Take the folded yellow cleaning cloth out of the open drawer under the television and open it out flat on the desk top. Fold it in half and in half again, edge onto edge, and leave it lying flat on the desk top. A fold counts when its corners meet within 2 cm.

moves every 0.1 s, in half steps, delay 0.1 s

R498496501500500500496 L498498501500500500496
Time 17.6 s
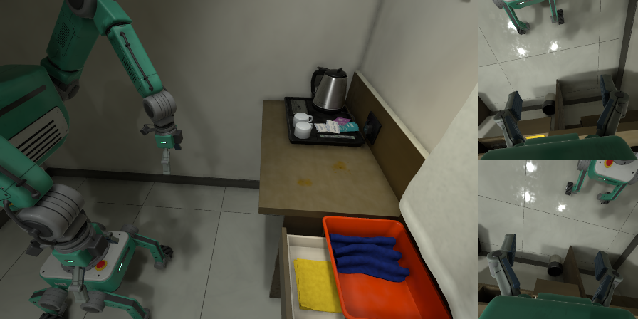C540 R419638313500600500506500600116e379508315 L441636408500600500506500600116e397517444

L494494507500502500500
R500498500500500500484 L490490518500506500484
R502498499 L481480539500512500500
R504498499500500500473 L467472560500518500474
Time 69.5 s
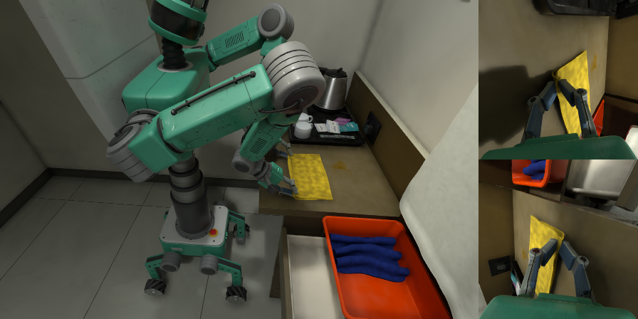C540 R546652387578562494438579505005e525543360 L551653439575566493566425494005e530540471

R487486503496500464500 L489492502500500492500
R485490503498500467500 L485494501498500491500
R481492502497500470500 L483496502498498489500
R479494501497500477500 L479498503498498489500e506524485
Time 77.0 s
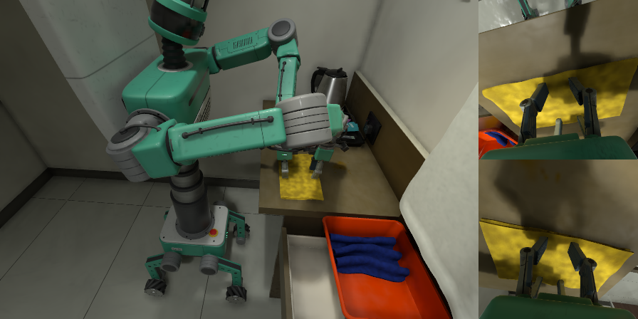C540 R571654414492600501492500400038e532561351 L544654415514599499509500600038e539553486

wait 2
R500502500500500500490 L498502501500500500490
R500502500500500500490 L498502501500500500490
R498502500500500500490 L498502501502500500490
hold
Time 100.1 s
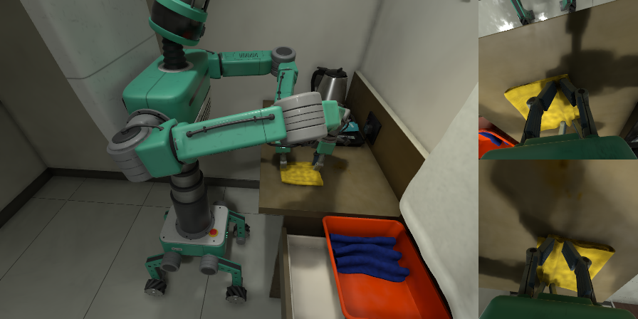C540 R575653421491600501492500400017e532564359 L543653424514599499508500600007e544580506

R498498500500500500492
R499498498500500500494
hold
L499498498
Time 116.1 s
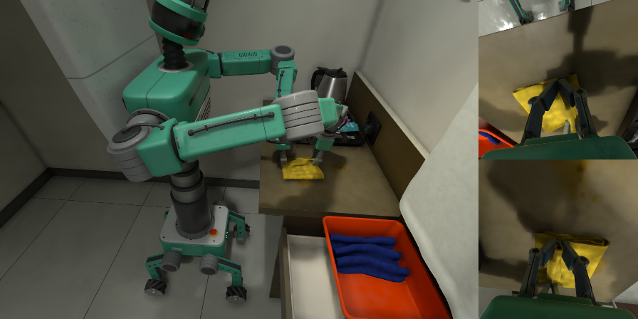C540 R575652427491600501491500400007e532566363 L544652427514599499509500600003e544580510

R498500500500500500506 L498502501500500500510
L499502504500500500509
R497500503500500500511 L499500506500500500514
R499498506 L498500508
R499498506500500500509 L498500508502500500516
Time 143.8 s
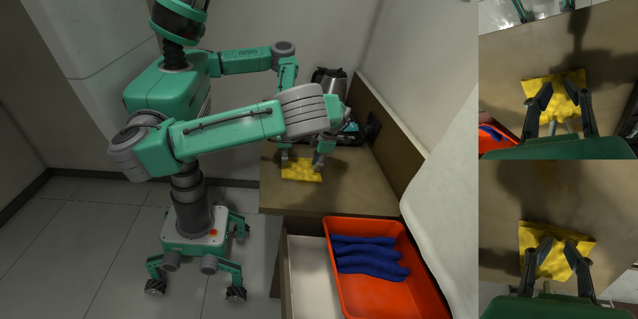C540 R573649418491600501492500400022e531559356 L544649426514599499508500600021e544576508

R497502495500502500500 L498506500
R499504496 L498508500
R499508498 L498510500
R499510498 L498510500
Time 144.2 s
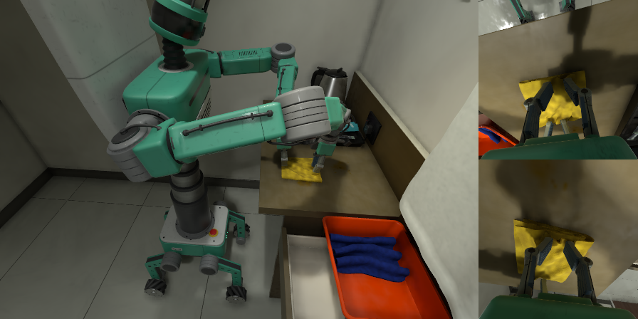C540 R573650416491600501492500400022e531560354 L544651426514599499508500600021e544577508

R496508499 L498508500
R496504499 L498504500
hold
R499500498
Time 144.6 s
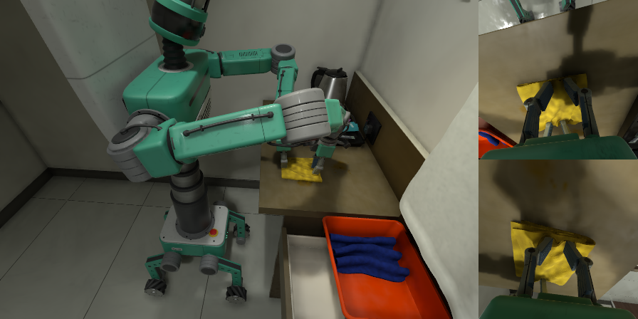C540 R573652416491600501492500400022e531561355 L544653426514599499508500600021e544578508

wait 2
L496498499
R500500498500500500490 L496498499500500500492
R498500500500500500490
R496498499500500500490 L500498498500500500490
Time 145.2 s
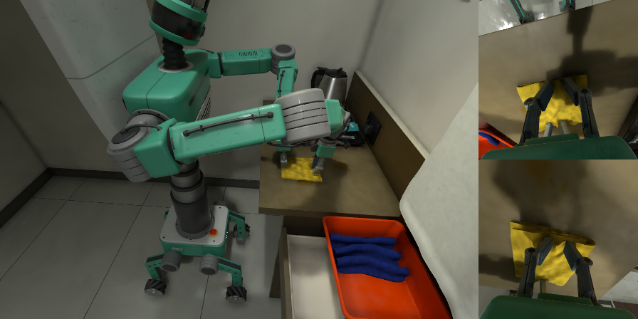C540 R573652416491600501492500400022e531561355 L544653426514599499508500600021e544578508

R498498500 L498498500500500500491
L496498499500500500494
R498500500500500500493 L498498500
R496498499500500500494
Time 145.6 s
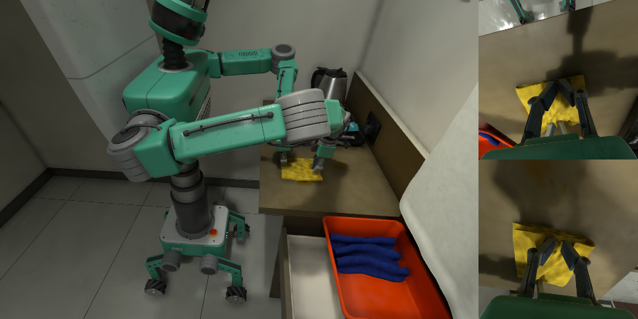C540 R573652416491600501492500400012e531561355 L544653426514599499508500600005e544578508

hold
R499498498
L498498500500500500490
hold
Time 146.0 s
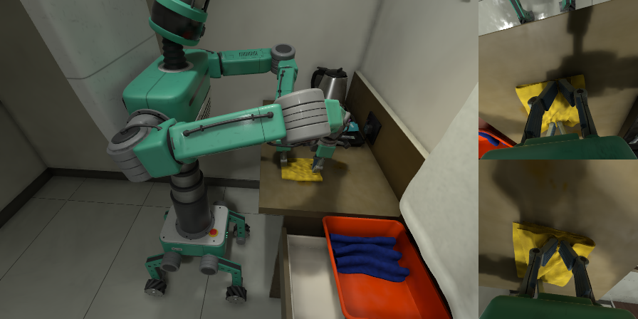C540 R573652416491600501492500400005e531561355 L544653426514599499508500600004e544578508

R496498499 L499498498
hold
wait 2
R498496500 L498496500
R498494500 L498494500
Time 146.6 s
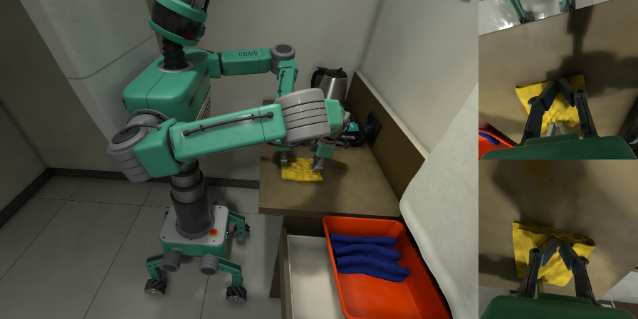C540 R573652416491600501492500400005e531561355 L544653426513599499508500600004e544578508

R498492500 L500492500500500498500
R498490500499498498500 L500490500
R499490504
R500490508 L498492501
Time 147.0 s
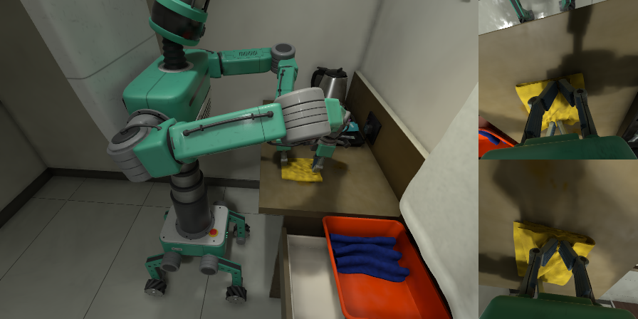C540 R573651416491600500492500400005e531560355 L544652426514599499508500600004e544577508

R503492513 L499494504
R502494517 L501494504
R502496519 L501496504
R504496519 L499496504
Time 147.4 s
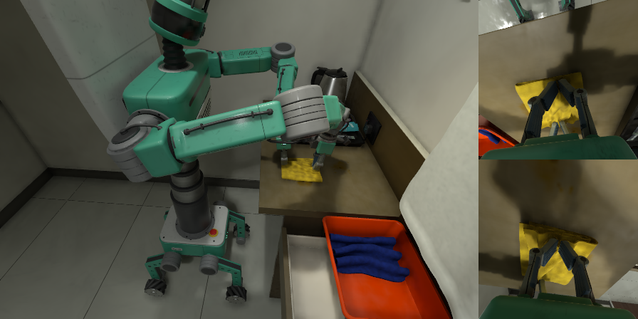C540 R573650419492600500492499400005e531560358 L544651427514599499508500600004e544577509

R502498517 L499498504
R503500515 L499498504
R501502513 L501500504
R502504511 Le500508502
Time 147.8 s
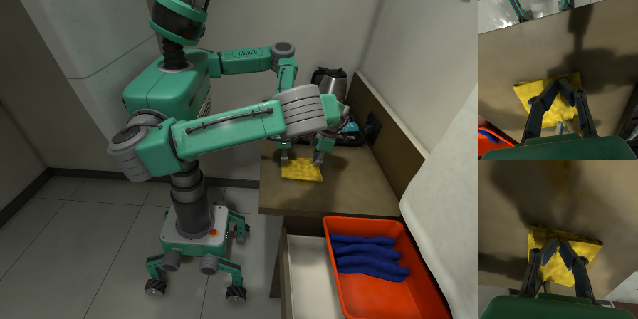C540 R575651423492600500492499400005e531562361 L545651428514599499508500600004e543577510

R501502506 L500500502
R499500504
L498498500
R498498500
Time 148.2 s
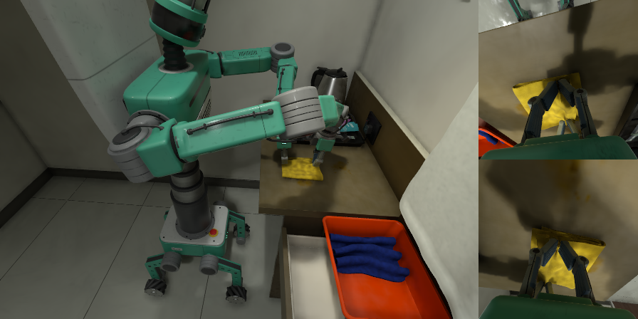C540 R575652425492600500492499400005e531563363 L545652429514599499508500600004e543577511

hold
hold
R498498500502500500500
R498500500 L498500500
R500502498 L498502500
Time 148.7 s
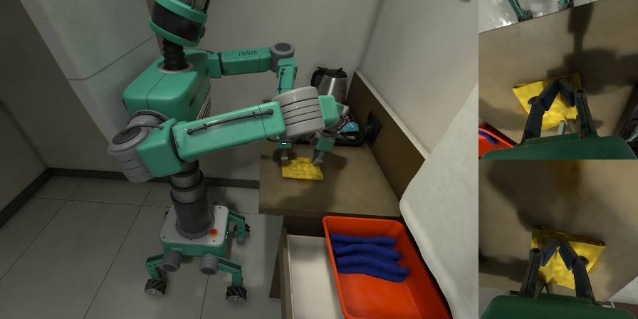C540 R575652425492600500492500400005e531564363 L545652429514599499508500600004e543578511

R499502498 L498504500
R499502498502502500500 L499504498
hold
hold
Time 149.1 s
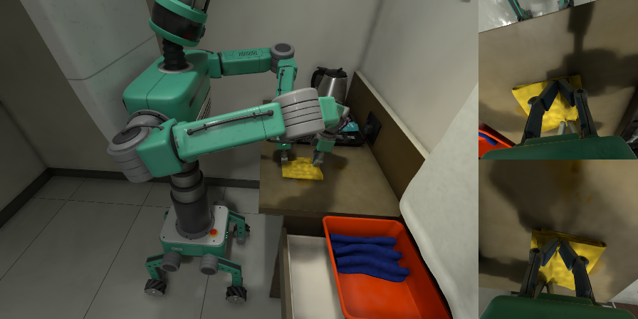C540 R575652425491600501492501400005e532564363 L545653429514599499508500600004e543578511

hold
R498500500500500500508 L498500500500500500510
L498500501502500500508
R498500501500500500512 L497498503502500500512
R499500506 L499498506
R498500508500500500506 L501498506500500500507
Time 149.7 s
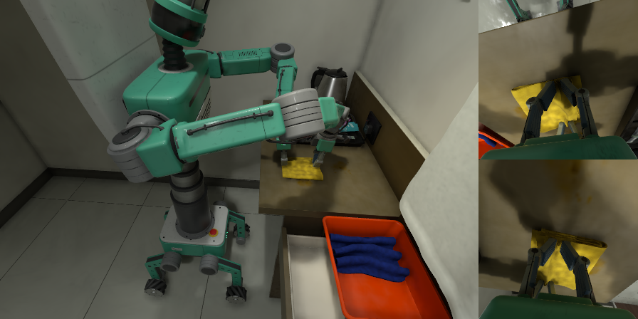C540 R576652425491600501491501400016e532564363 L545653429514599500508499600014e543578510

R496500507 L501498506
R497500505500500500506 L499498504500500500513
R497502505 L497498503
R497502505500500500505 L499498504
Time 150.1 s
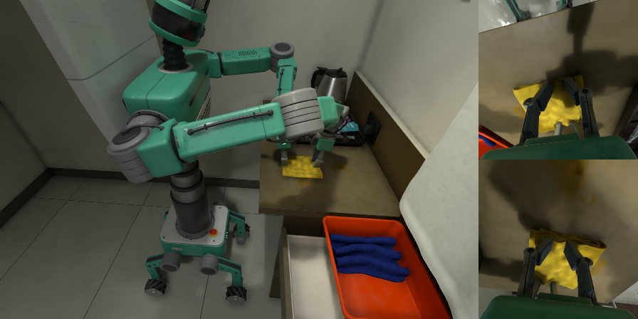C540 R576652426491600501491501400026e531565364 L545653430514599500508499600025e543578512

R499502506 L499500504
R499502506
R497502505 L500502502
hold
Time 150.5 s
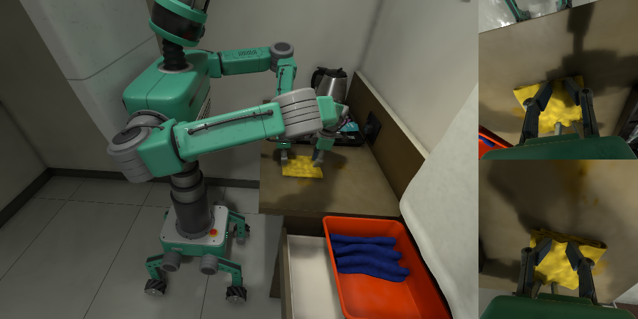C540 R576652428492600501491500400030e531565366 L545653431514599500508499600025e543578512

hold
L498500500
R498500501 L498498500
R498496501 L498494500
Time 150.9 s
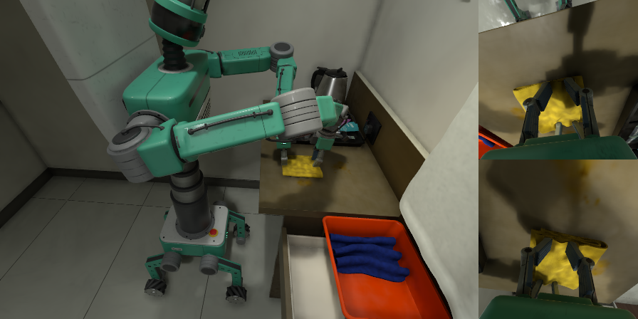C540 R576652428492600501491500400030e531565366 L545653431514599500508499600025e543578513

R496492501 L498490500
R496488499500498500500 L498484500498500500500
R497484497 L498480500
R497482497 L499480498
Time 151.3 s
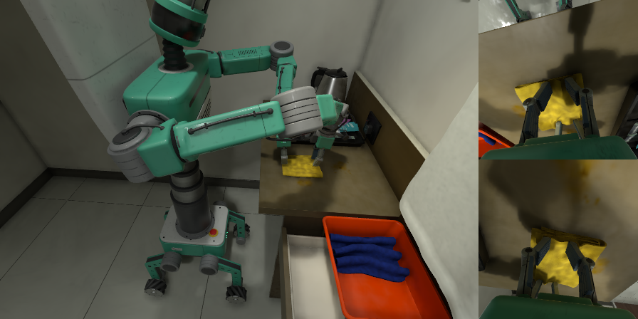C540 R576651428491600501492500400031e531565366 L545651431514599499508500600025e543577513

R495482495 L499480496
R496482493 L499482494
R496486491 L499486494
R496490493 L497490495
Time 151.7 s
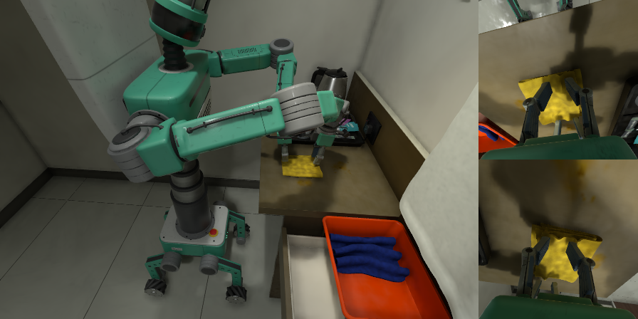C540 R575648427492600501492500400032e531562365 L545648431514599499508500600025e543574513

hold
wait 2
R499498496
R497498493500500500511
R498500489 L499496498
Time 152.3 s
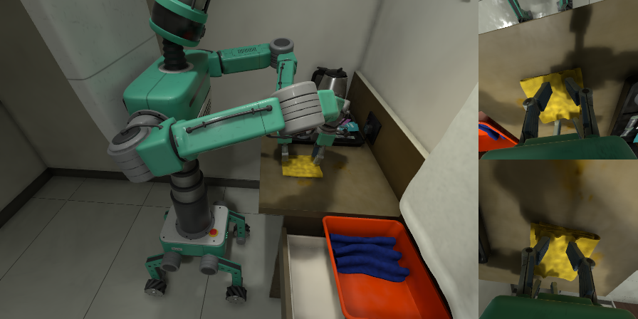C540 R575647427491600501492500400032e531561364 L545647430514599499508500600025e543574513

R497502485502500500521
R498504483
R499504485502500500528
R498506491 L498498500
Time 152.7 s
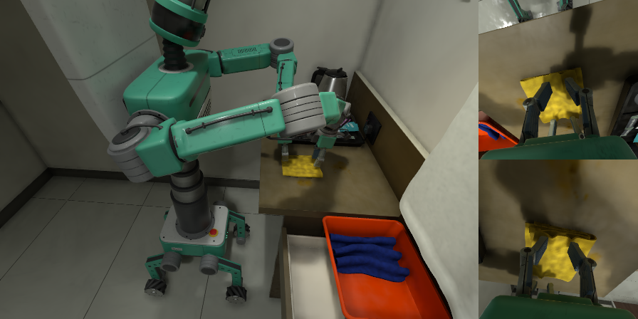C540 R575648424491600502492501400047e531561362 L545647430514599499508500600025e543574513

R497508495
R497512497
R499514498
R499514498502500499500
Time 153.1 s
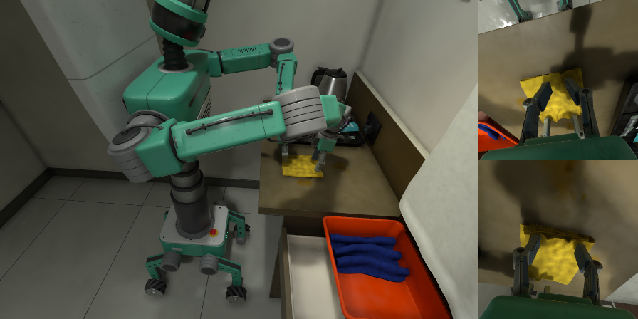C540 R575651423491600502492501400060e531562361 L545647430514599499508500600025e543574513

R498512500
R496508499
hold
R498506500
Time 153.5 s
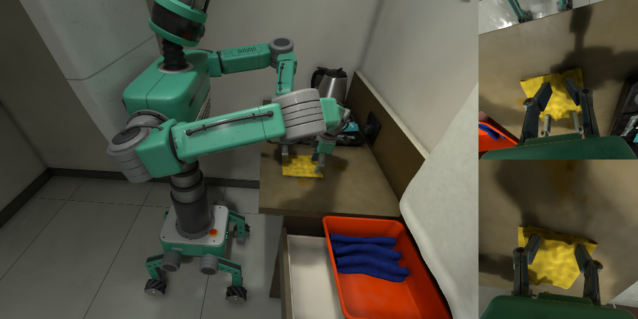C540 R575653423492600503492502400060e532564361 L545647430514599499508500600025e543574513

R498506500500500502508
hold
R498508501500500500512
R497508503
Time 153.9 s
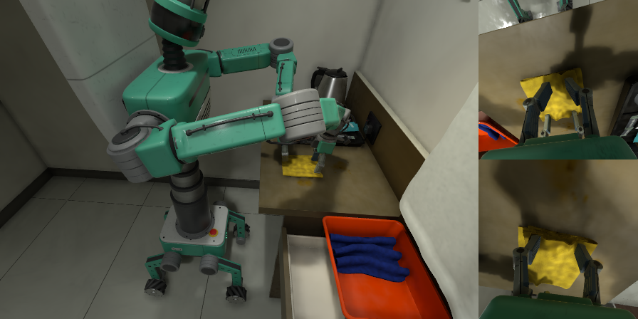C540 R575653423491600503492502400064e532564361 L545647430514599499508500600025e543574513

R497506505500500502507
R497506505
R497506503500500500504
R497506505
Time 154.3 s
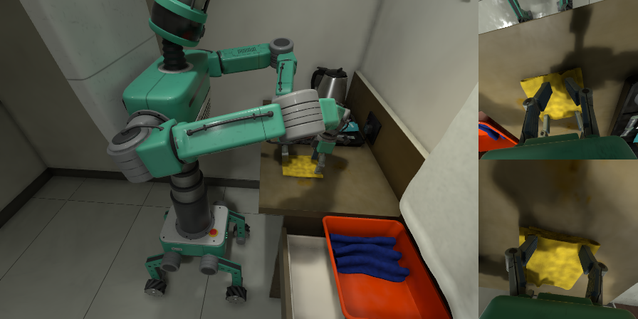C540 R575653424491600503492502400078e532565362 L545647430514599499508500600025e543574513

R497504505500500500504
R497506505
R497504505
R497504503
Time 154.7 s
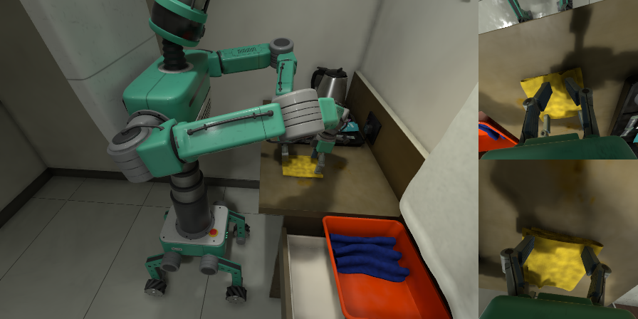C540 R575654426491600502492502400085e532565363 L545647430514599499508500600025e543574513

R497504503
hold
hold
hold
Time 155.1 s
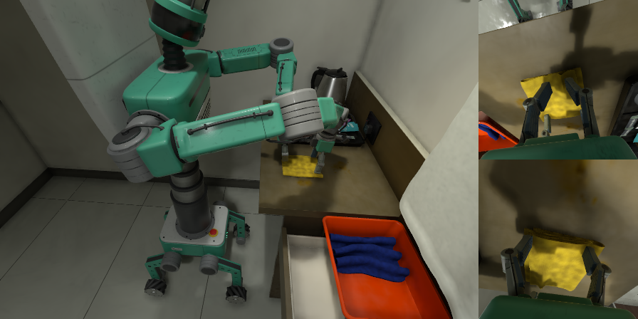C540 R576654426491600502492501400087e532565364 L545647430514599499508500600025e543574513

hold
R496502499 L500494500
R496498499 L500488502500500502511
R496490499 L498482508
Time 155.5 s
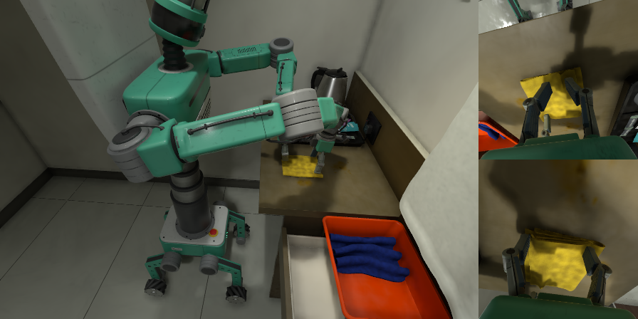C540 R575654426491600502492501400088e532565364 L545647431514599499508500600025e543573513

R496484499500502500500 L499476512500500500521e497498514
R499478498 L501472515
R498476500 L500472516502500500511
R497476503500500500500 L500474518
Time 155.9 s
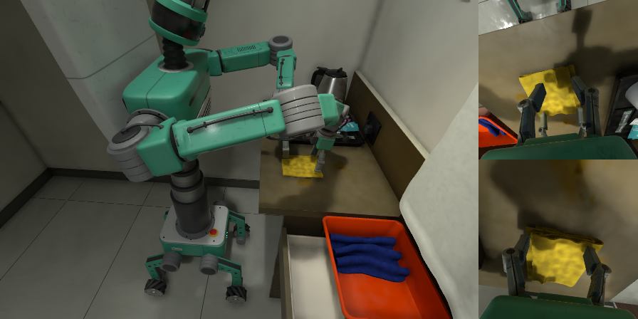C540 R575651426491600502491501400088e531563364 L546642434513599498508500600050e542572516

R496476507 L497472520500500500508
R496478516 L497474522
R496480524 L494474523500500500509
R495480528 L494476525
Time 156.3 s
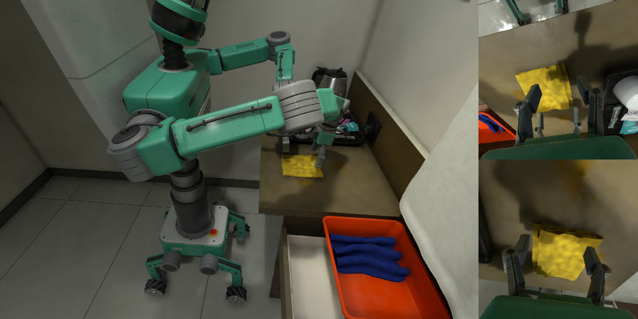C540 R575647429491600502491501400088e531561365 L545637438513599498508500600065e540568521

R495482528 L494480523
R495486521 L496484518e494502517
R497490514500500500500 L495488511
R497494505
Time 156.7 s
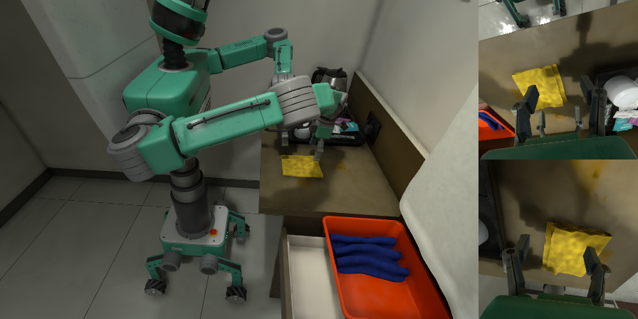C540 R575644434491600501491501400088e530561370 L545634443513599499508500600070e538566526

hold
hold
hold
hold
hold
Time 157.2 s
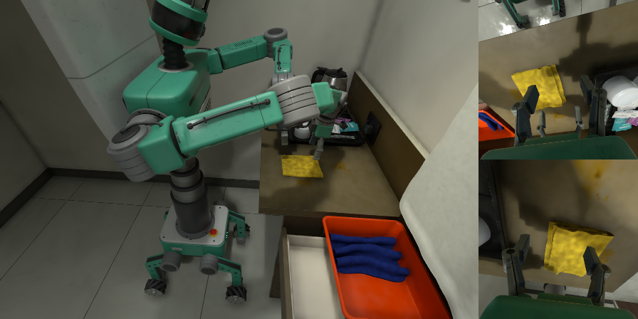C540 R575644435491600501492501400088e530561371 L545634443513599499508500600070e538566527

hold
L499496498
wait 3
R499500498500500500496
R499504494500500500483
R502510492e504520499
R502512490500500500469e506522499
R502514490e504520499
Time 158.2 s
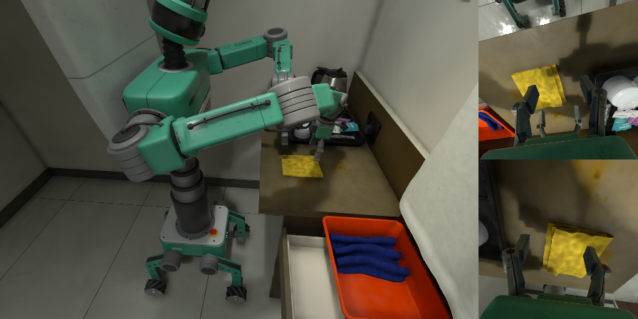C540 R575645434491600501491501400085e530562370 L545634443513599499508500600070e538566527

R500514492498500500486e503518503
R499514494
R499514498
R499514498
